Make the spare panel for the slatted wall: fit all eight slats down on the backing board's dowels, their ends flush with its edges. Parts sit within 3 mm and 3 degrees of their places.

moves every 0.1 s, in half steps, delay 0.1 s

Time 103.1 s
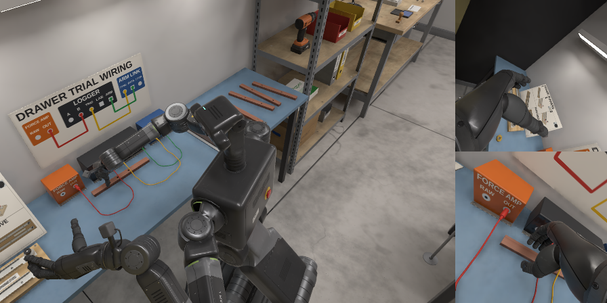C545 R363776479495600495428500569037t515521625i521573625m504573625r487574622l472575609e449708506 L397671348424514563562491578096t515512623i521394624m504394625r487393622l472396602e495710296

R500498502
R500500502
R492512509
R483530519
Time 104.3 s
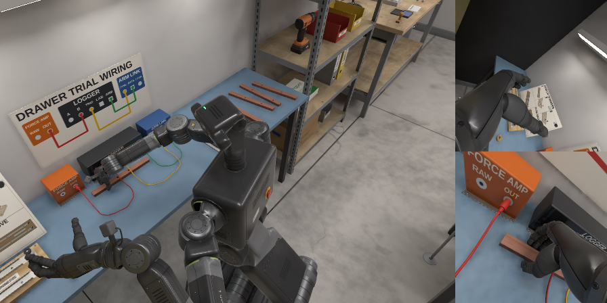C545 R359788483495600495427500569037t515521625i521573625m504573625r487574622l472575609e449721503 L398671348424514563562491578096t515512623i521394624m504394625r487393622l472396602e495710296

Rt500506500i500495500m500495500r500495500l500495500
Rt500506500r500495500
Rt500506500i500495500m500495500r500495500l500495500
Rt500505500i500495500m500495500r500495500l500495500
Rt500502500i500495500m500498500r500495500l500495500
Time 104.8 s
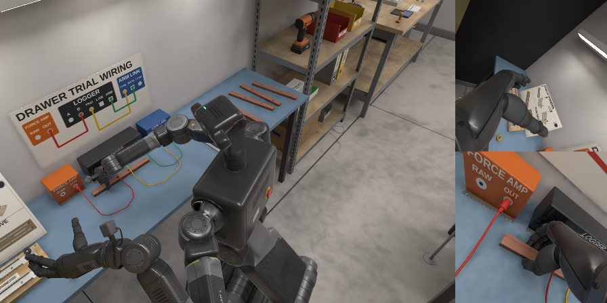C545 R359788483495600495428500569026t515527625i521568625m504568625r487568622l472570609e449721503 L398671348424514563562491578096t515512623i521394624m504394625r487393622l472396602e495710296

Rt500504499i500499500r500499500l500495500
R502500502t501514496i499495499m501497499r500498499
Rt502524492i499491497m501495498r500497499
Rt502527490i499487496m500493497
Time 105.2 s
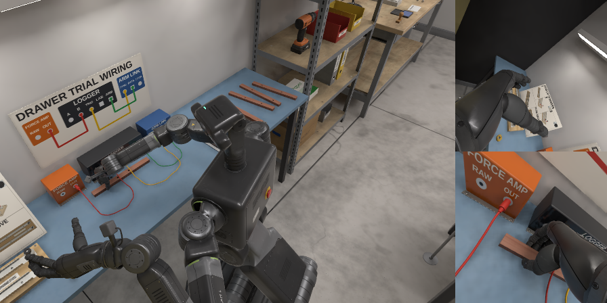C545 R359788483495600495427500569024t515528625i521566626m504567626r487566622l472564609e449721503 L398671348424514563562491578096t515512623i521394624m504394625r487393622l472396602e495710296

R500500502500498500500t502525491
R496494501502492502500t502525491i500485495m500491497r501496499l500498500
R492488501503484507500e506510513
R493484495503476509500t501525491m501492497e512510524
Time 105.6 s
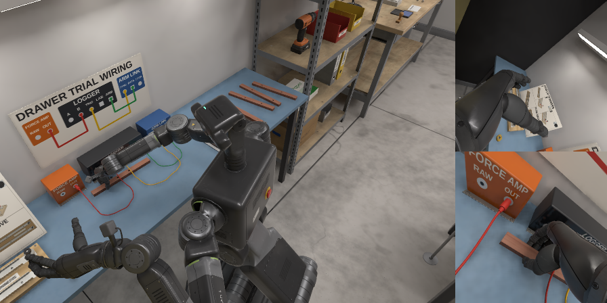C545 R359788483495600495426499567021t516530624i521566626m503566625r487566622l472564609e449721504 L398671348424514563562491578096t515512623i521394624m504394625r487393622l472396602e495710296

R500486490504470511500
R502488486504470511500
R504492486503474509500
R504494490501484506500
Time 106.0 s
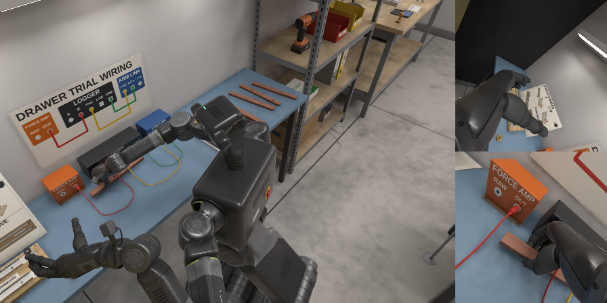C545 R358786481489599497415492551021t517530624i522566625m504566625r488565622l472562609e452722510 L398671348424514563562491578096t515512623i521394624m504394625r487393622l472396602e495710296

hold
hold
hold
R491496503
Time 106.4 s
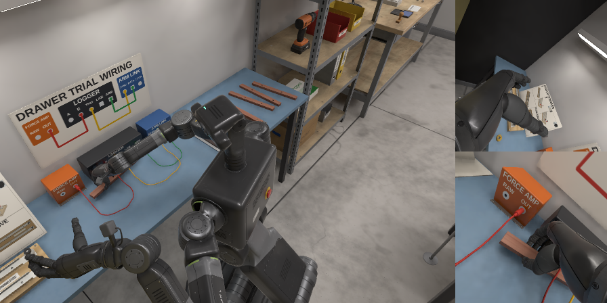C545 R358785480486599497411489545021t517530624i522566625m504566625r488565622l472562609e453722512 L398671348424514563562491578096t515512623i521394624m504394625r487393622l472396602e495710296

R484494497
R481488479497496504500
R482486459495492505500
R479486444495490503500
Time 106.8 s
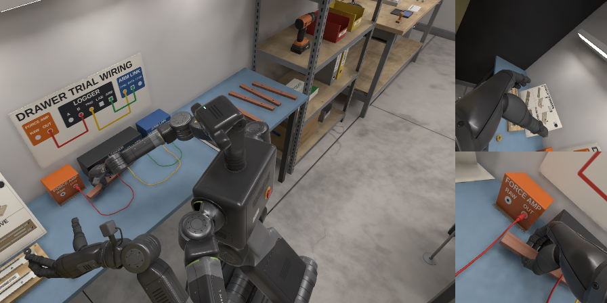C545 R355783477485599495411489544021t517530624i522566625m504566625r488565622l472562609e451722509 L397671348424514563562491578096t515512623i521394624m504394625r487393622l472396602e495710296

R478490436496488501500
R481492432498486502500t499526491i499486496e486514449
R485494433498484500500e488512451
R492494434500480498500e489502458
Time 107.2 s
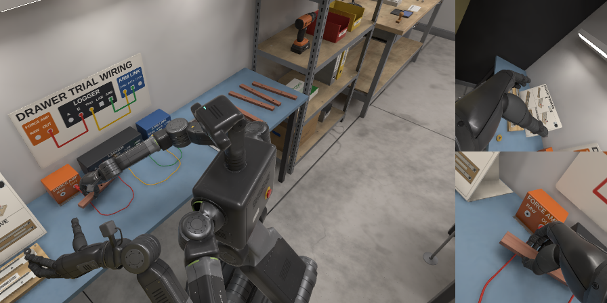C545 R351782463485598491407489535021t516530624i522566625m504566625r488565622l472562609e449723500 L397671348424514563562491578096t515512623i521394624m504394625r487393622l472396602e495710296

R503494434500478498500e491496466
R513492435500476498500
R522492437503472496500
R537492437503470494500
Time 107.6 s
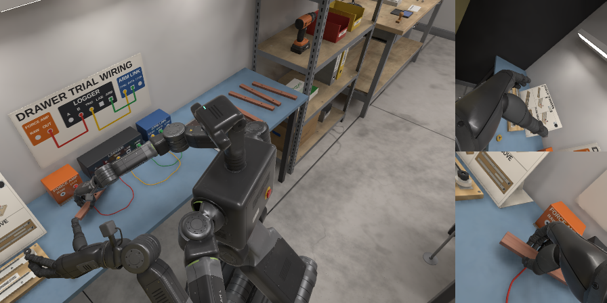C545 R351781450488599490403490522021t516530624i521566625m504566625r488566622l472562609e447723494 L397671348424514563562491578096t515512623i521394624m504394625r487393622l472396602e495710296

R546490441505468493500
R557490448505468493500
R565490452505468493500
R569492461505470493500
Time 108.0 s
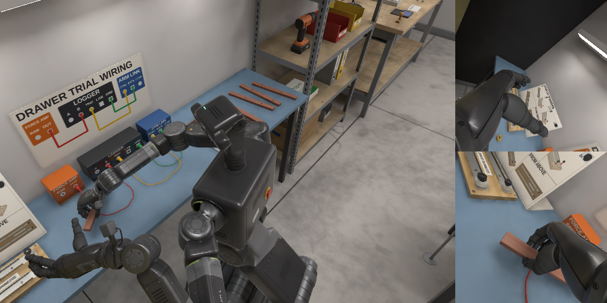C545 R362779436495599491400495496021t516530624i521566625m504566625r488566622l472562609e447723495 L398671348424514563562491578096t515512623i521394624m504394625r487393622l472396602e495710296

R570492467505472495500e507508521
R563492476505476495500
R551494484505482495500
R528496492503490496500
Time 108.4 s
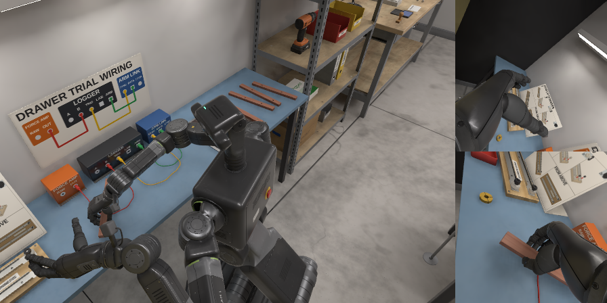C545 R376778429500600494403499477021t516530624i521566625m504566625r488566622l472562609e448724500 L398671348424514563562491578096t515512623i521394624m504394625r487393622l472396602e495710296

hold
hold
hold
hold
R502498502
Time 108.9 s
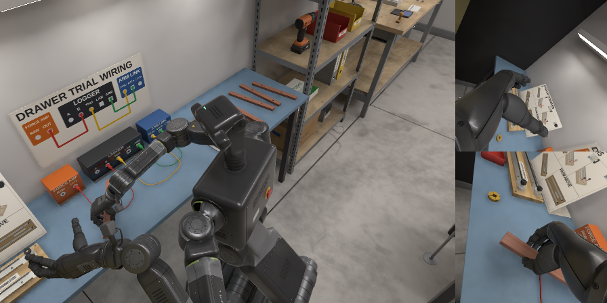C545 R379778428501600495403500474021t516530624i521566625m504566625r488566622l472562609e449723501 L398671348424514563562491578096t515512623i521394624m504394625r487393622l472396602e495710296

hold
R500498502
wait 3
R523484520502496500500
R548470540502492500500
R565466563500490500500
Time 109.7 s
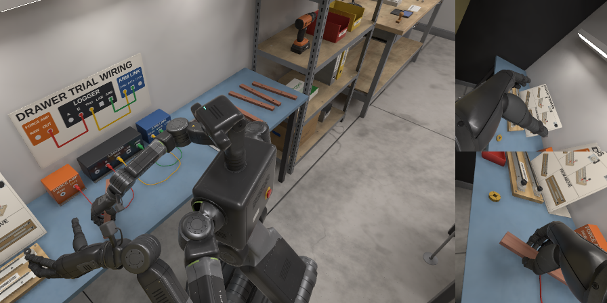C545 R380777429502600496404500473021t516530624i521566625m504566625r488566622l472562609e449723503 L397671348424514563562491578096t515512623i521394624m504394625r487393622l472396602e495710296

R573476575500490500500e544484592
R574488583500490500500e554486594
R575496587502488498500
R573500587502488498500
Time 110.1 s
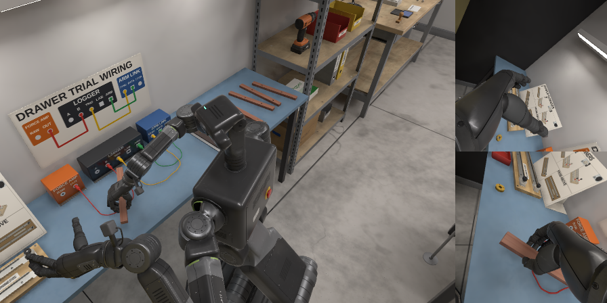C545 R395772443501600496406499466021t516530624i521566625m504566625r488566622l472562609e459720522 L398671349424514563562491578096t515512623i521394624m504394625r487393622l472396602e495710296

R573500589500488498500
R573500589500488498500e586490581
R573500589500488500500e591484574
R571502588502488500500e597482566
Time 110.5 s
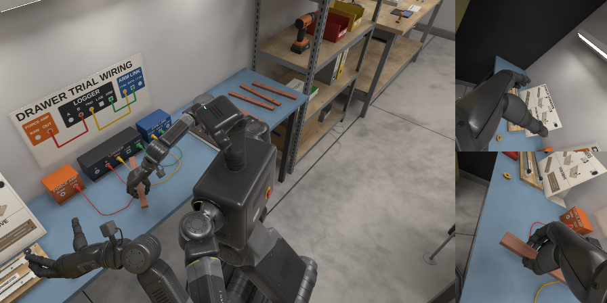C545 R410772461501600496409500458021t516530624i521566625m504566625r488566622l472562609e475719539 L398671348424514563562491578096t515512623i521394624m504394625r487393622l472396602e495710296

R571502588502488498500
R571500588500488498500
R573502587500488498500
R573502589500488498500t499525491r500495498
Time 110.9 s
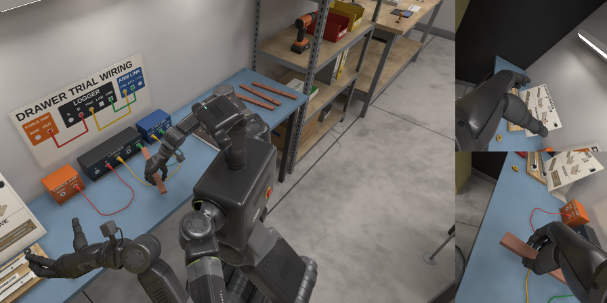C545 R425772479501600497413499451021t516530624i521566625m504566625r488566622l472562609e497716552 L398671348424514563562491578096t515512623i521394624m504394625r487393622l472396602e495710296

R571502586500488498500
R571502588502488500500
R571502588502488500500
R569500588500488500500
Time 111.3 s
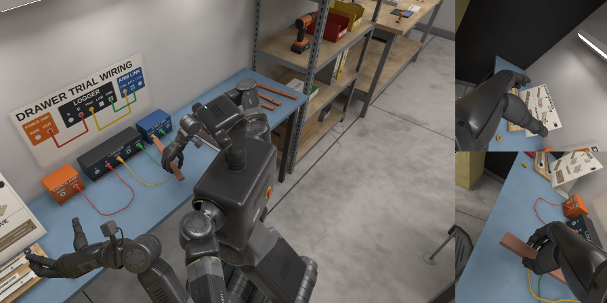C545 R441772497501600498417500443021t515530624i521566625m504566625r487565621l472562609e522713557 L398671348424514563562491578096t515512623i521394624m504394625r487393622l472396602e495710296

R567500586500488498500
R569502586502488498500
R569502586502486500500
R569502586500486500500
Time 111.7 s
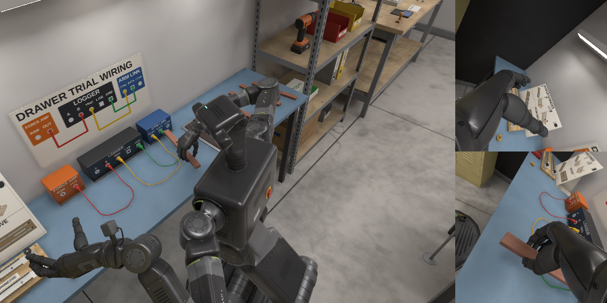C545 R456773515501600498422500437021t515530624i521566625m504566625r487565621l472562609e545709555 L398671349424514563562491578096t515512623i521394624m504394625r487393622l472396602e495710296

R569500586500488500500
R569500586502488498500
R569502586502488498500
R569506586502488500500e542494480
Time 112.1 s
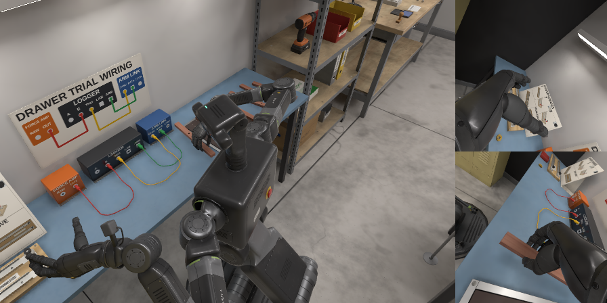C545 R469773531501600498428499431021t515530624i521566625m504566625r487565621l472562609e560706550 L398671349424514563562491578096t515512623i521394624m504394625r487393622l472396602e495710296

R567510586502488500500e533498483
R558518578502488500500e522502489
R552524569500490498500
R540526555500494498500
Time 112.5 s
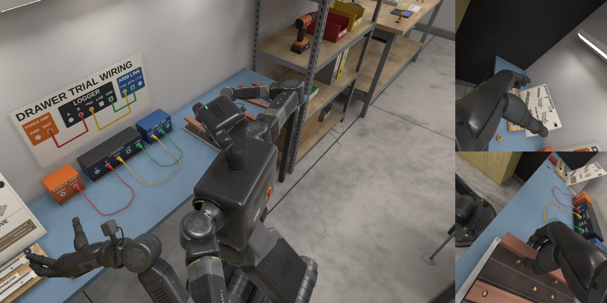C545 R486775550500600499435500424021t515530624i521566625m504566625r487565621l472562609e567705546 L398670349424514563562491578096t515512623i521394624m504394625r487393622l472396602e495710295

R526520537
R511512518502498500500
hold
hold
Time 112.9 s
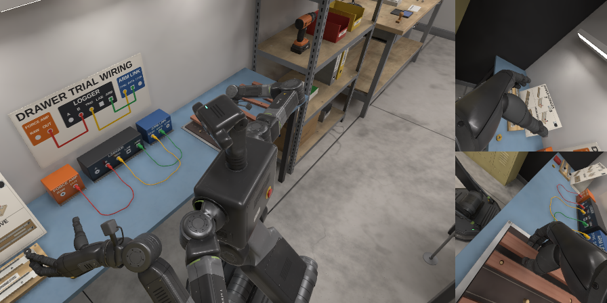C545 R492780559501600499437500422021t515530624i521566625m504566625r487565621l472562609e567705546 L398670349424514563562491578096t515512623i521394624m504394625r487393622l472396602e495710295

hold
hold
hold
R496498499
hold
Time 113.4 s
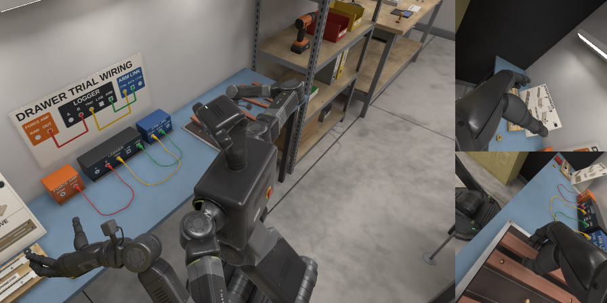C545 R492780559501600499437500422021t515530624i521566625m504566625r487565621l472562609e567705546 L398670349424514563562491578096t515512623i521394624m504394625r487393622l472396602e495710296

hold
hold
R498504500
R498510502498500498500
R498510502
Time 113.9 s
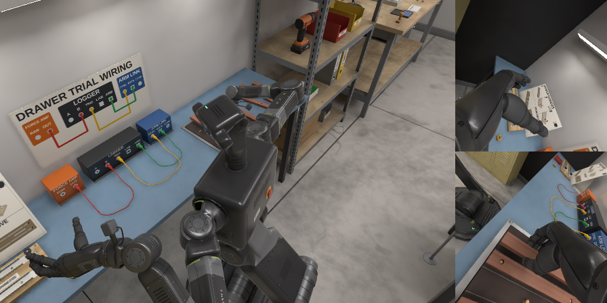C545 R492781559501600499437500422021t515530624i521566625m504566625r487565621l472562609e566705546 L398670349424514563562491578096t515512623i521394624m504394625r487393622l472396602e495710296

R496508499500500500500
R498508500
R498508500
R498506500
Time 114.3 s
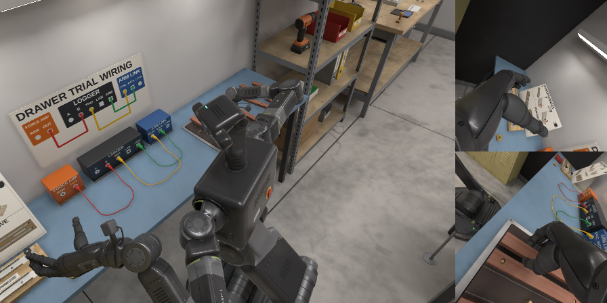C545 R492783559501600499437500422021t515530624i521566625m504566625r487565621l472562609e565706547 L398671349424514563562491578096t515512623i521394624m504394625r487393622l472396602e495710296

hold
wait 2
Rt499513496i500493498m500496499r500498499
R498496500t501500500i500499500m500499500r500499500
R498494500t500499500i500501500m500501500r500501500l500501500
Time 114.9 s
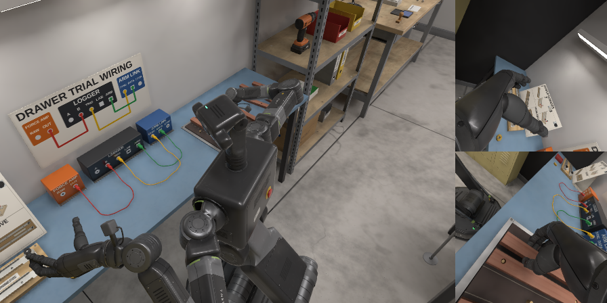C545 R492783559501600499437500422022t515529624i521566625m504566625r487566621l472562609e565706547 L398671349424514563562491578096t515512623i521394624m504394625r487393622l472396602e495710296

Rt500499500i500502500m500502500r500502500l500502500
R498494502t499499500i500502500m500503500r500503500l500503500
R498494502t500498500i500503500m500503500r500503500l500504500
R498492500t499494500i500504500m500503500r500503500l500509500
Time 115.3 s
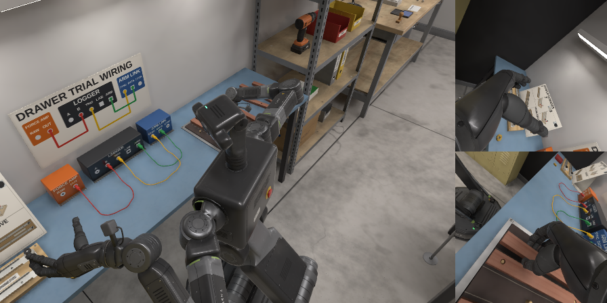C545 R492783559501600499437500422026t516527625i521569626m504568626r487568621l472564609e565706547 L398671349424514563562491578096t515512623i521394624m504394625r487393622l472396602e495710296

R498490500t500495500i500502500l500508500
Rt500497500r500502500
hold
hold
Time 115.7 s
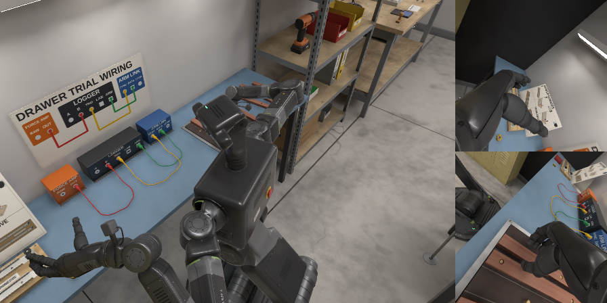C545 R492781559501600499437500422034t515522625i521571626m504571626r487571621l472572609e566706547 L398671349424514563562491578096t515512623i521394624m504394625r487393622l472396602e495710296

R482484501498498498500t500497500i500502500m500503500r500503500l500504500
R461470502498496498500
R430474505498492498500
R410488508498490498500
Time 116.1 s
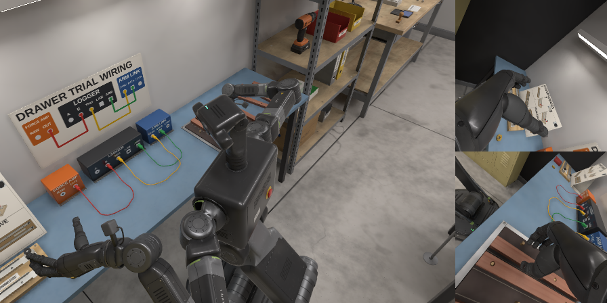C545 R487777559502600498439500421038t515520625i521573626m504574626r487574622l472576609e563706548 L398670349424514563562491578096t515512623i521394624m504394625r487393622l472396602e495710296

R397496508498490498500
R397500508500490498500
R398500506500490498500
R398500506498490498500e398508514
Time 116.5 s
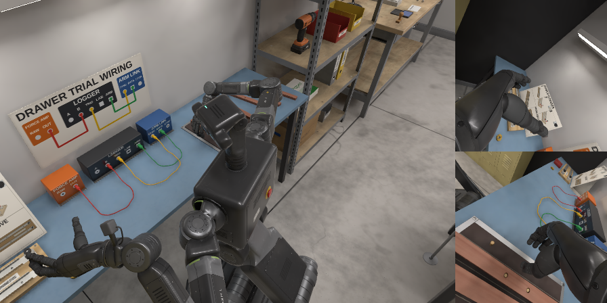C545 R466777561504600497445500417039t515520625i521573626m504574626r487574622l472577609e544709555 L398671349424514563562491578096t515512623i521394624m504394625r487393622l472396602e495710295

R397498508498490500500e391504509
R397498508500490500500
R402500506500490498500
R408500505500492498500
